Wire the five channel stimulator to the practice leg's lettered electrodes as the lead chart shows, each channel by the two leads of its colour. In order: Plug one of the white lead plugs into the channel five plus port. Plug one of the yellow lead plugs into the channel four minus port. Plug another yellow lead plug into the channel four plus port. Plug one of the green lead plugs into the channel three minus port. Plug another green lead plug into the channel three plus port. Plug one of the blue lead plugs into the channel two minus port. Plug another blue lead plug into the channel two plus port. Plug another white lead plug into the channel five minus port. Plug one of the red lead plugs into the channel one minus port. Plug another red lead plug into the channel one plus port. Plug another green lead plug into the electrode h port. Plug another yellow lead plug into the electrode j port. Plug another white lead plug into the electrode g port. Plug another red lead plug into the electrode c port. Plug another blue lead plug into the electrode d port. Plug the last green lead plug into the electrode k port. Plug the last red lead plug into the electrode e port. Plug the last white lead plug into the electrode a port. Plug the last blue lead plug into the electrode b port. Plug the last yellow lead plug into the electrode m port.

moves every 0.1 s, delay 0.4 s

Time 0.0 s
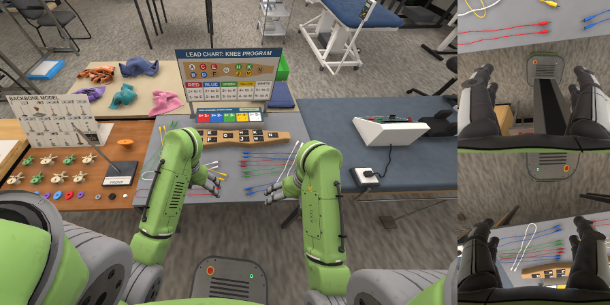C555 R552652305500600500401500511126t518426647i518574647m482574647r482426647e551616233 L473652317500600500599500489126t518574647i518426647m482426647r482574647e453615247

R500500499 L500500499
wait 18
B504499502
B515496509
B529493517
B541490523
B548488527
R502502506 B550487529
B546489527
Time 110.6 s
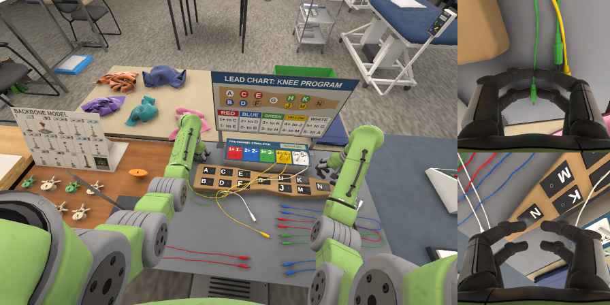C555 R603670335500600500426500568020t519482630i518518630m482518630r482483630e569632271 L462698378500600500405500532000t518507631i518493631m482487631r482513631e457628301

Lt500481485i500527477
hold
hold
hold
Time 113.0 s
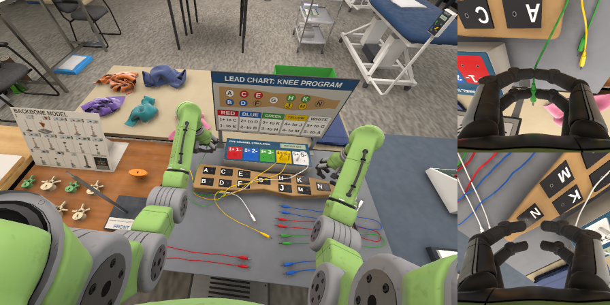C555 R603669335500600500426500568020t519482630i518518630m482518630r482483630e569631271 L478673375519597514402518510000t518506630i518494630m482490629r482510629e458629293

L533486497505474471500e499515465
L534487498504475469500
L534488498503476468500
L537486498503476466500
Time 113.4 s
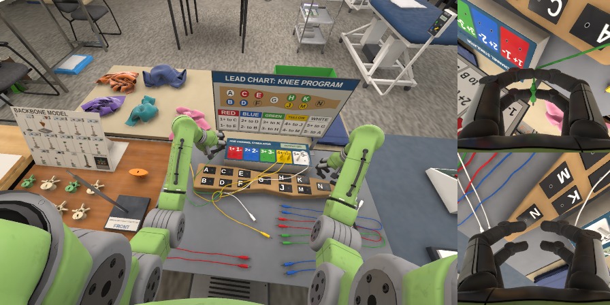C555 R603669335500600500426500568020t519482630i518518630m482518630r482483630e570631271 L491667374542583536417551477000t518507631i518495631m482490629r482510629e457636279

L541483500501477465500
L542487500499479465500
L541488499498480463500
L540490499496481462500
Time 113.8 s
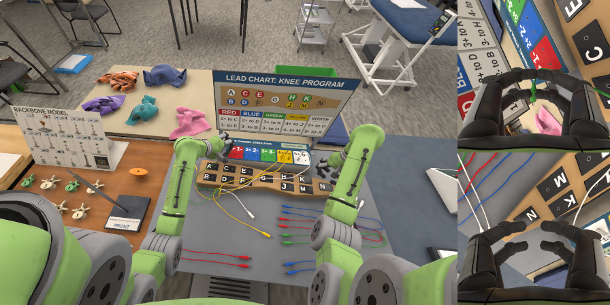C555 R604668336501600500427501568020t519482630i518518630m482518630r482483630e571631271 L503664371556561556457579457000t518510630i518499630m482490629r482510629e457641264

L539489500495482462500
L539487501494484463500
L532492501495488472500
L520497501496492481500
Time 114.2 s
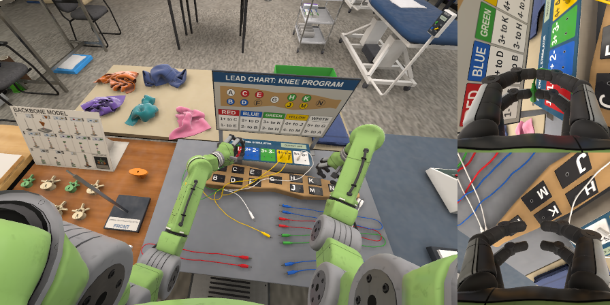C555 R604669336500600500427500568020t519482630i518518630m482518630r482483630e570631271 L517661370562535570510585449000t518509630i518498631m482490629r482510629e456644254

L514496502497493485500
L511497501497494487500
L510500500497495488500
L510500501497495488500
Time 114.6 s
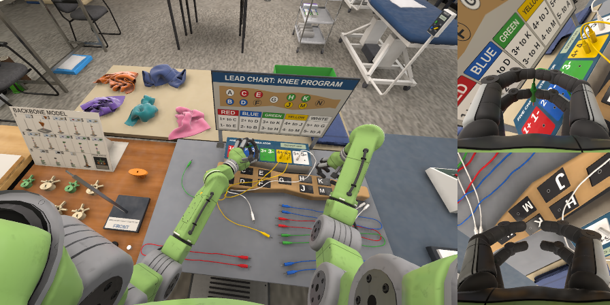C555 R603669336500600500426500568020t519482630i518518630m482518630r482483630e569631271 L528658369560515579552567447000t518507630i518496631m482490629r482510629e455645252

L513499500496495486500
Re500501501 L514498499495495485500e512458514
Re500502501 L513497499495494485500e513466514
Re500502501 L514500499495494485500e513480512
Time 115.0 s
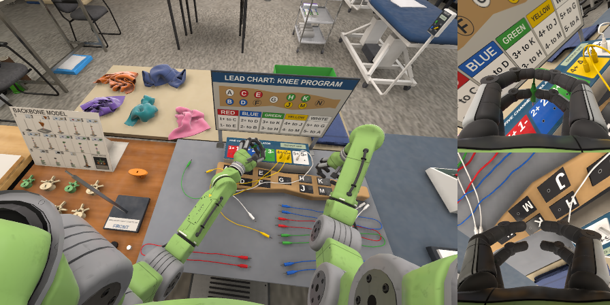C555 R603669335500600500426500568020t519482630i518518630m482518630r482483630e569631271 L533657370557509582566555448000t518507630i518496631m482490629r482510629e456643253

L515502499494494484500r500474480
L520503498492494481500
L525505497490493478500m500526480
L523511496492495483500
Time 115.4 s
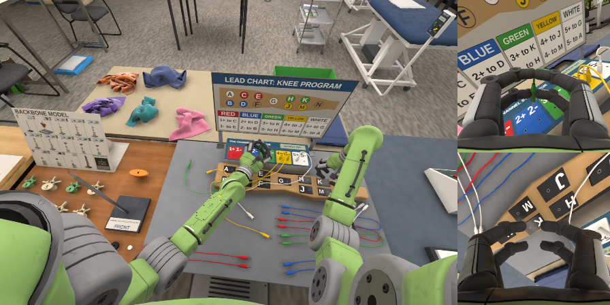C555 R603671336500600500427500568020t519482630i518518630m482518630r482483630e569634271 L539659369553504585578536450000t518506630i518496631m482490629r482510629e460632258

L517514497495497490500i500527475
L509510498
L502503498499500499500
hold
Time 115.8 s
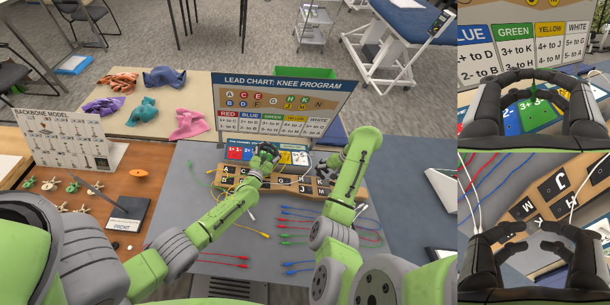C555 R603671335500600500426500568020t519482630i518518630m482518630r482483630e569634271 L548660368546500589589506454000t518506630i518495631m482490629r482510629e467629262

L498499499
hold
hold
hold
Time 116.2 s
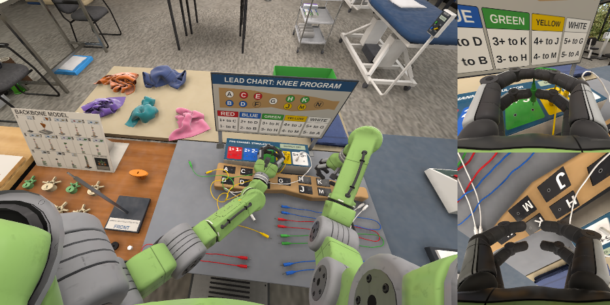C555 R603671335500600500426500568020t519482630i518518630m482518630r482483630e569634271 L551664368544500590590500456000t518506630i518495631m482490629r482510629e471630265

L498499500
hold
hold
hold
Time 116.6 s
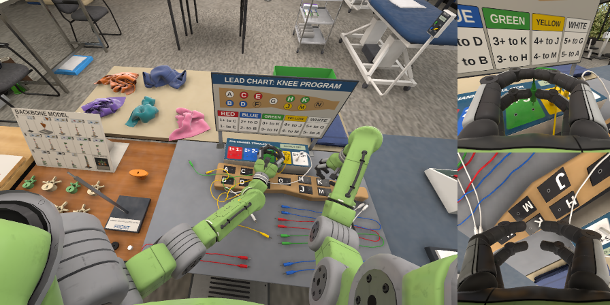C555 R603671335500600500426500568020t519482630i518518630m482518630r482483630e569634271 L551664368545500590590500455000t518506630i518495631m482490629r482510629e471630265

L499503499
L499506499
L499508499
L500507499
L499508499
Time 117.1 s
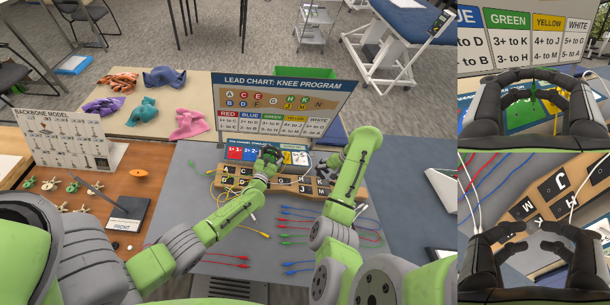C555 R603671335500600500426500568020t519482630i518518630m482518630r482483630e569634271 L550664368545500590590500455000t518506630i518495631m482490629r482510629e471630265

L499507499
L497509498
L497511498
L497511498
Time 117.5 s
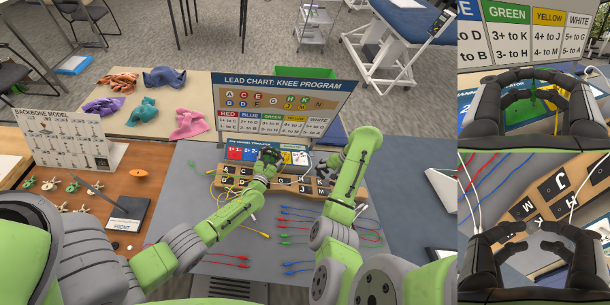C555 R603671335500600500426500568020t519482630i518518630m482518630r482483630e569634271 L551667368545500590590500455000t518506630i518495631m482490629r482510629e472632265

L497512497
L496514497
L496514497
hold
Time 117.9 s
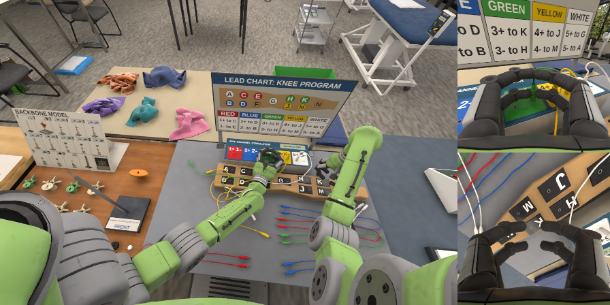C555 R603671336500600500426500568020t519482630i518518630m482518630r482483630e569634272 L551669368544499590590500456000t518506630i518495631m482490629r482510629e473633267

hold
L497505498
L498501499
L498498499
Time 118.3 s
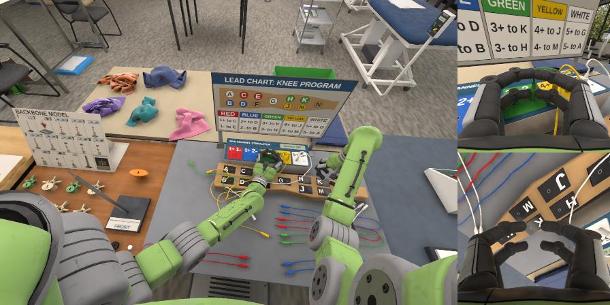C555 R603671336500600500426500568020t519482630i518518630m482518630r482483630e569634272 L551671368544499590590500456000t518506630i518495631m482490629r482510629e473633267

L498497499
L498496500
hold
hold
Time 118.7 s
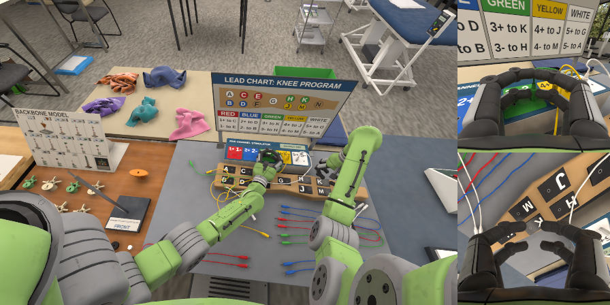C555 R603671336500600500426500568020t519482630i518518630m482518630r482483630e569634272 L551671368545500590590500455000t518506630i518495631m482490629r482510629e473633267

L499497499
hold
hold
hold
R508492497500504500500
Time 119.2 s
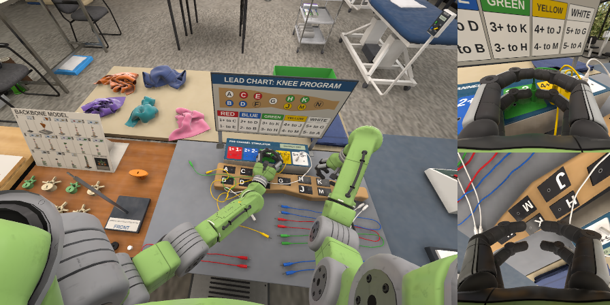C555 R603671335500600500427500568020t519482630i518518630m482518630r482483630e569634271 L550670368545501590590500455000t518506630i518495631m482490629r482510630e472633266

R519486496500510501500
R535489493499519502500
R548497491499526503500
R558504489499531502500
R563509488500533501500
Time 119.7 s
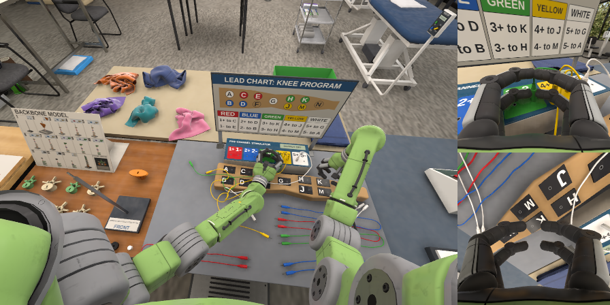C555 R606669335500600500429500571020t519482630i518518630m482518630r482483630e569633271 L551670368545500590590500455000t518506630i518495631m482490629r482510630e472633266

R564513488500532499500
R563516488500529497500
R556517489500524496500e529481503 Le501500501
R548517491501518495500
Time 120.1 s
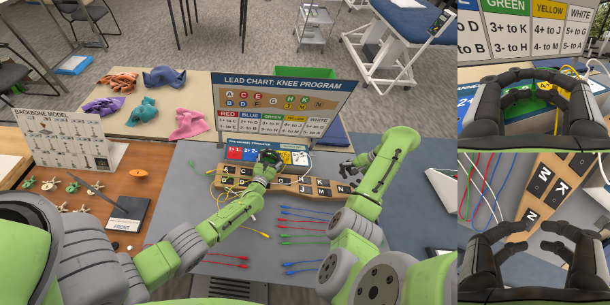C555 R627669331495600499462499592020t519482630i518518630m482518630r482483630e580627274 L550670368545500590590500455000t518506630i518495631m482490629r482510630e472633266

R535517493501512495500
R523516495501507497500
R510508497501503498500
R502502498
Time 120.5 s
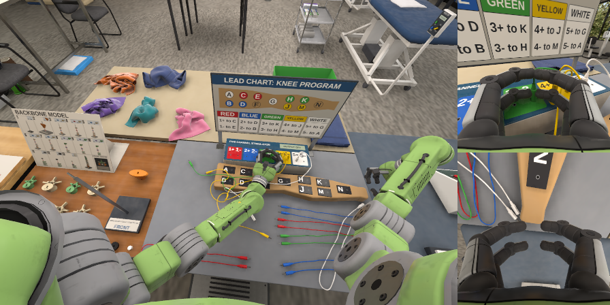C555 R652677327496600499500501600020t519482630i518518630m482518630r482483630e594622276 L550671368545500590590500455000t518506630i518495631m482490629r482510630e472634266

R498499499500500498500
hold
hold
hold
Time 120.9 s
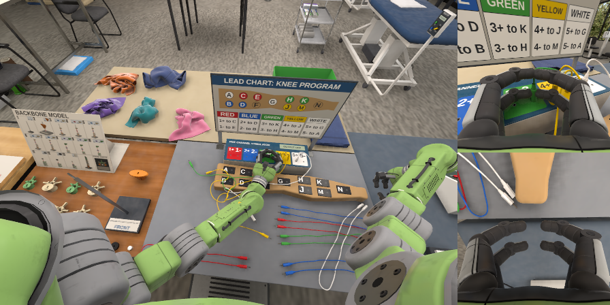C555 R661683326499600500509500600020t519482630i518518630m482518630r482483630e601617277 L550671368545500590590500455000t518506630i518495631m482490629r482510630e471634266

R499499498
R498504498
R497514498
R496521498
R497523498
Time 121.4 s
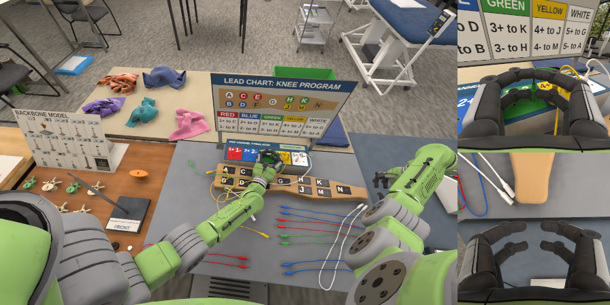C555 R661683326500600500509500600020t519482630i518518630m482518630r482483630e600618277 L550671368545500590590500455000t518506630i518495631m482490629r482510630e472634266

R496518498
R494508498
R492501499
R492499499
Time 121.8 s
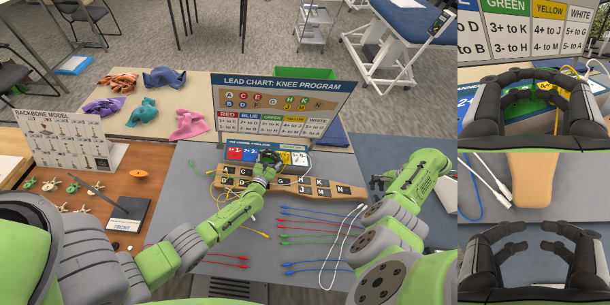C555 R660690326500600500509500600020t519482630i518518630m482518630r482483630e600619277 L550671368545500590590500455000t518506630i518495631m482490629r482510630e472634266

R491499500
R488498501
R485499501
R483499502
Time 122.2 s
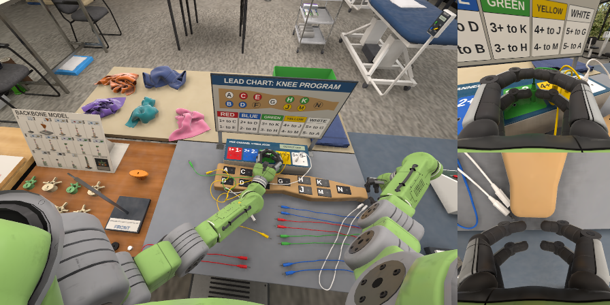C555 R658694325500600500509500600020t519482630i518518630m482518630r482483630e599620277 L550671368545500590590500455000t518506630i518495631m482490629r482510630e472634266

R479499502
R476499503
R474500503i500499499
R475500503
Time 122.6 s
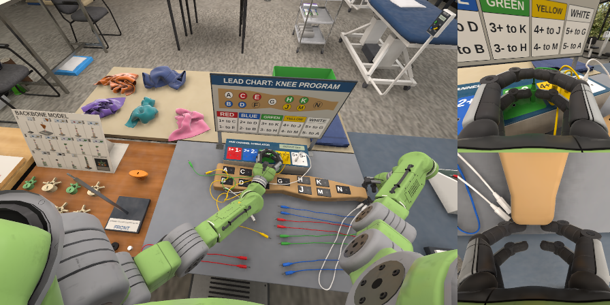C555 R655694326501600500510500599020t519482630i518518631m482518630r482483630e595623276 L549671368544500590590500456000t518506630i518495631m482490629r482510629e471634266

R476500503
R476499503
R476500503
R475500503t499501500
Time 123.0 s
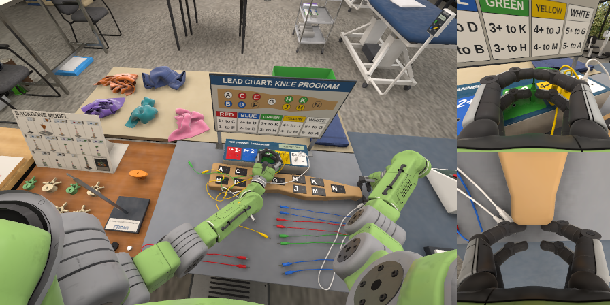C555 R649694327501600500511500599020t519482630i518518631m482518630r482483630e591626275 L549671368545500590590501455000t518506630i518495631m482490629r482510629e470634265

R475499503
R475500503i500499499
R476500503
R476500503i500498499
